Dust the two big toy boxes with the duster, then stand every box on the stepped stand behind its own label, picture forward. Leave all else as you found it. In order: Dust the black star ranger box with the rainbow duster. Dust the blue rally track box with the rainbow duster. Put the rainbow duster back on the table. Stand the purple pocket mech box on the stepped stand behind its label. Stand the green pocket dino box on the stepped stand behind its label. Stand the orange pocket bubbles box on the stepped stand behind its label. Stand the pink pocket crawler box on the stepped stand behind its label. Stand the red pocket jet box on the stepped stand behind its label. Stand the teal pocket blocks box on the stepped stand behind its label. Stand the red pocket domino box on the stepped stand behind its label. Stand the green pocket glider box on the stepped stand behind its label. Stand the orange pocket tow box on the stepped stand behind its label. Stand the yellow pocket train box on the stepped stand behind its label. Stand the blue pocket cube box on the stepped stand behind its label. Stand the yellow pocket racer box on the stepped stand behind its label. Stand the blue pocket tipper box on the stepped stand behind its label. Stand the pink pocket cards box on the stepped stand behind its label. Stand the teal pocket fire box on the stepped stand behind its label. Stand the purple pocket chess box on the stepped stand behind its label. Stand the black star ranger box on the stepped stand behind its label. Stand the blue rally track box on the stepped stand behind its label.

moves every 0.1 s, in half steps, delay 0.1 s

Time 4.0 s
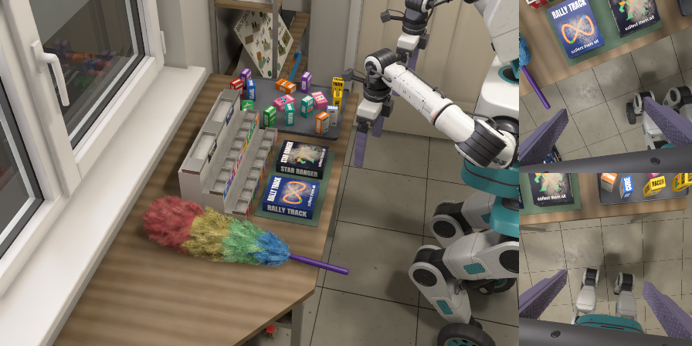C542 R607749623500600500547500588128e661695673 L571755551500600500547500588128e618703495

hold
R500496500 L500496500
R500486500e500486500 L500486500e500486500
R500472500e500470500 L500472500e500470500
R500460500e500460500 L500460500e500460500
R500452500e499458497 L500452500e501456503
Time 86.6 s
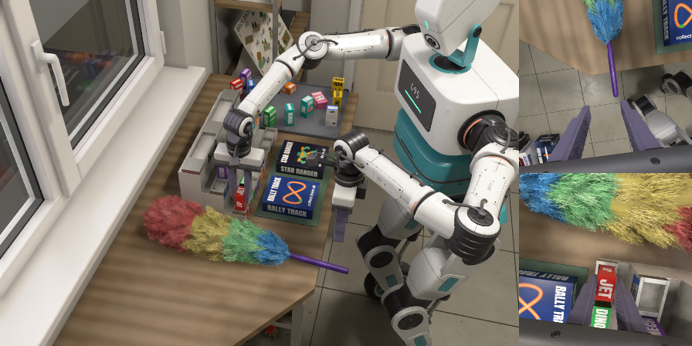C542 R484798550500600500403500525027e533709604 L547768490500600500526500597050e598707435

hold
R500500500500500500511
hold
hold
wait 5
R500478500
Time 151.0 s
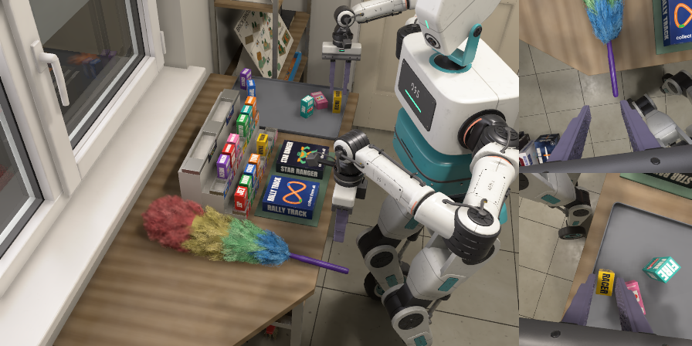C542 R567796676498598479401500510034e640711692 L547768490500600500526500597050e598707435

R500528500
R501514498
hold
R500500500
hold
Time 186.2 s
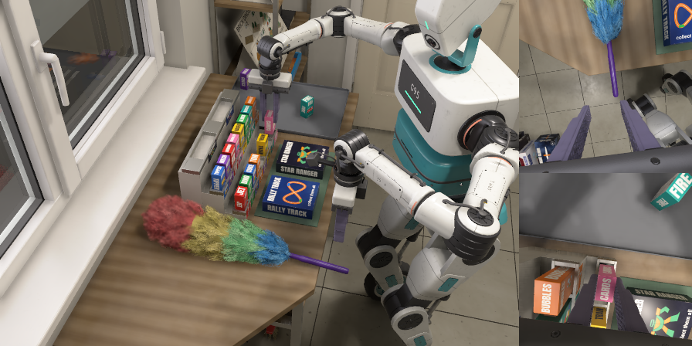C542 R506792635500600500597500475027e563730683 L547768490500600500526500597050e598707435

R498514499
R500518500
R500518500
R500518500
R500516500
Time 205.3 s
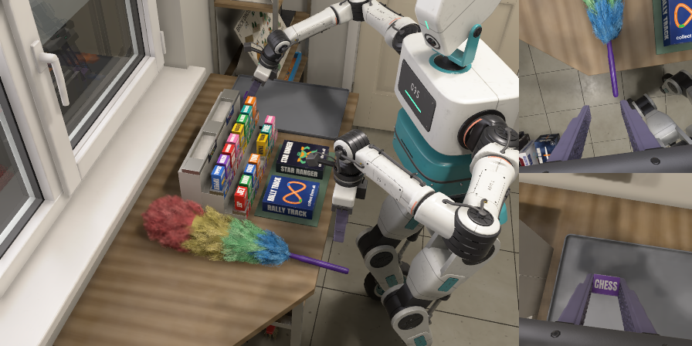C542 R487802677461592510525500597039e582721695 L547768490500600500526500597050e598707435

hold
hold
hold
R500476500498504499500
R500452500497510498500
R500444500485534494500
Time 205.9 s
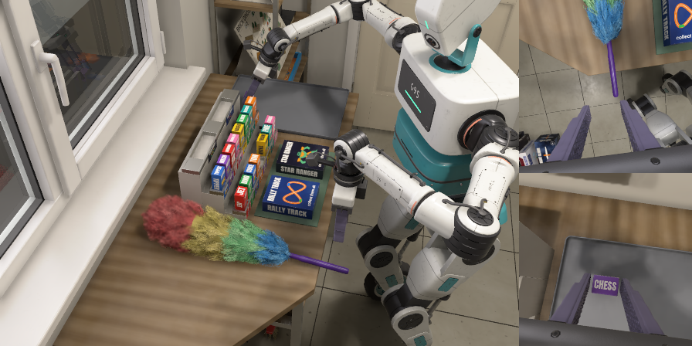C542 R487798677462592510527501596050e582721695 L547768490500600500526500597050e598707435

R500448500474558489500
R498456499470570487500
R500462500473574486500
R500466500476576486500
R500472500479576485500
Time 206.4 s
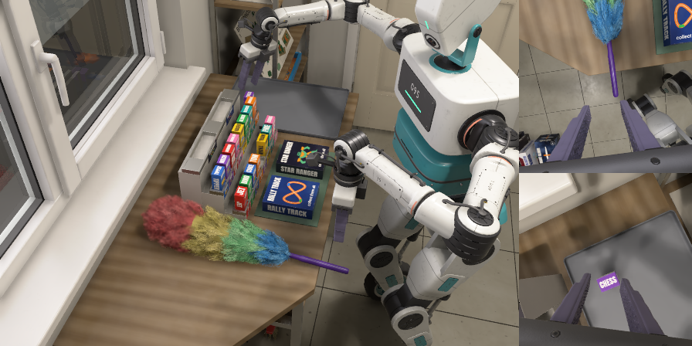C542 R487786677477597506576514563050e577723692 L547768490500600500526500597050e598707435

R500484500483576485500
R503500499486576485500
R504514500487576483500
R504526500491572483500
R503538499496552488500
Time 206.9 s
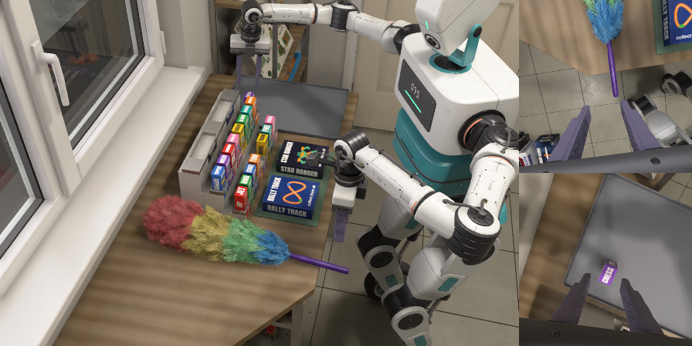C542 R488784677493600502600507501050e566727686 L547768490500600500526500597050e598707435

R503540499497528493500
R502526501499512497500
R500508500
hold
hold
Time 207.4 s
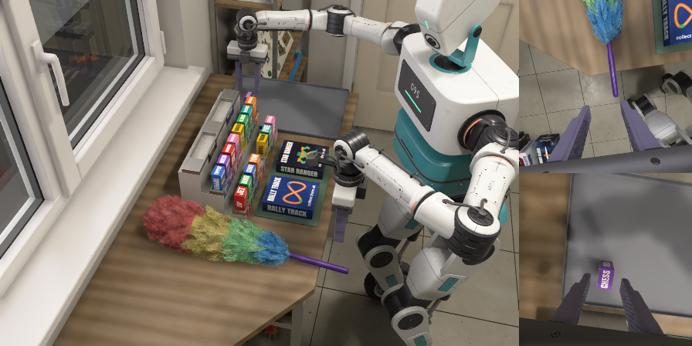C542 R488791677500600500597500475050e563729683 L547768490500600500526500597050e598707435

R500522500500500500484
R500546500
R500554500
R500546500
R500526500
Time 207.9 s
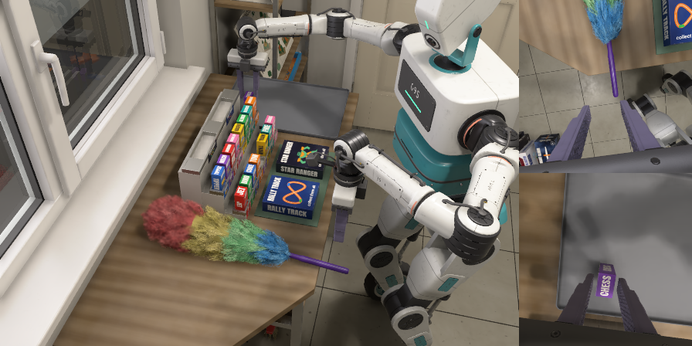C542 R488800677501600500597499475034e563732683 L547768490500600500526500597050e598707435

hold
R500500500
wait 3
R500500500500500500497
R500500500500500500496
hold
R500500500500500500497
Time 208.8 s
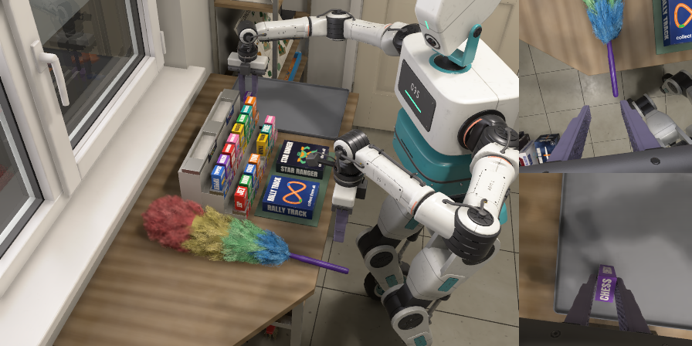C542 R488802677500600500597500475030e563733682 L547768490500600500526500597050e598707435

hold
R500500500500500500497
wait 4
R500476500
R500448500
R500422500
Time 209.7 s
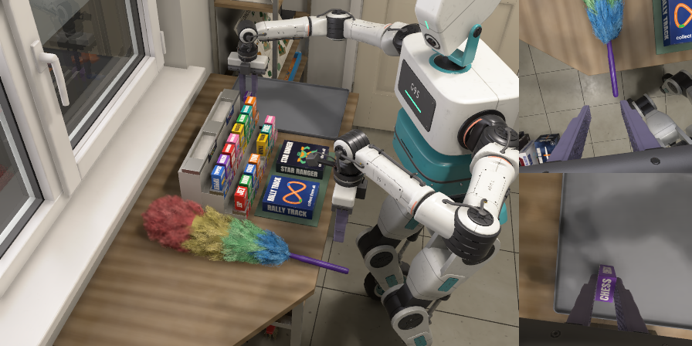C542 R488801677500600500597500475027e563732683 L547768490500600500526500597050e598707435

R501410498
R498422499
R500446500
R500474500
R500492500
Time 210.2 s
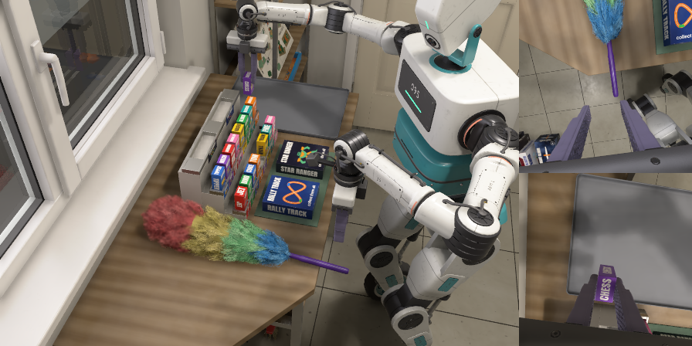C542 R488781677500600500597500475027e562726683 L547768490500600500526500597050e598707435

hold
hold
R513494482
R529488459
R547480437
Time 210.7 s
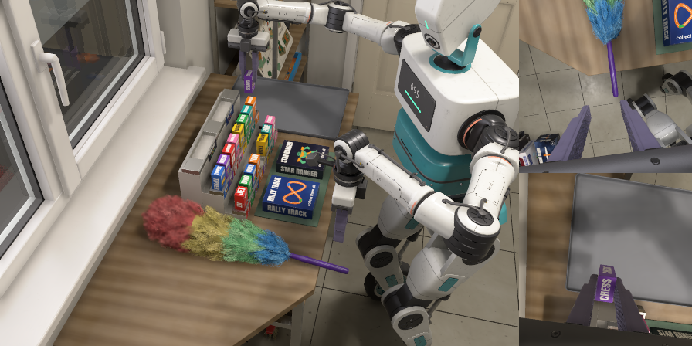C542 R490779674500600500597500475027e562726683 L547768490500600500526500597050e598707435

R560474419
R563470407
R561470399
R555472393
R543472388e470504480
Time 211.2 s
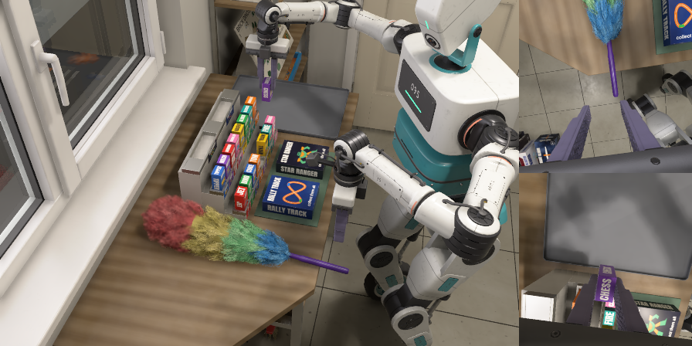C542 R506772650500600501597501475027e568725688 L547768490500600500526500597050e598707435

R529474382e453492470
R516476379e440478460
R495480380e431470447
R473484386e426462433
R452494397e430468426
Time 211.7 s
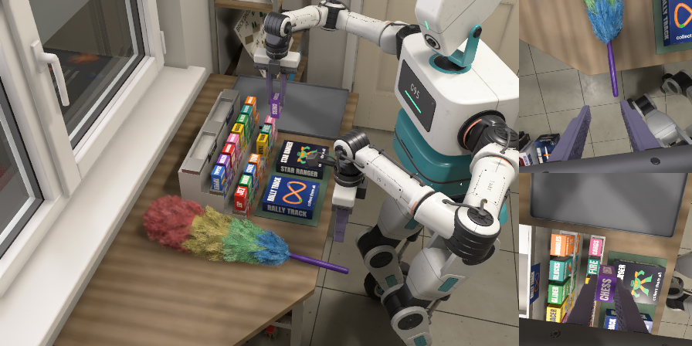C542 R510766619500600501597500475027e555721678 L547768490500600500526500597050e598707435

R441508411e439482424
R447542433
R459572452
R475596476
R489604491
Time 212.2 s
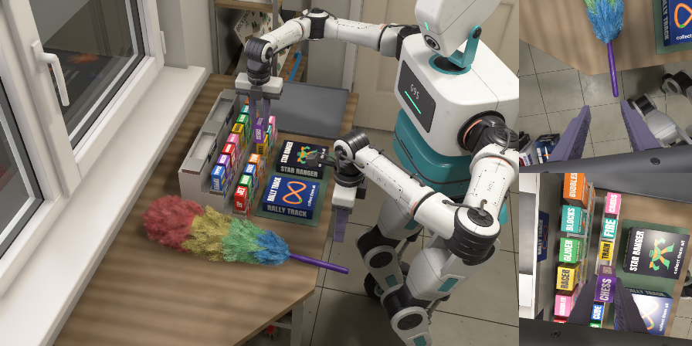C542 R497776599501600501597499475027e540719660 L547768490500600500526500597050e598708435

R497584501
R501556503
R500528500
hold
R500500500
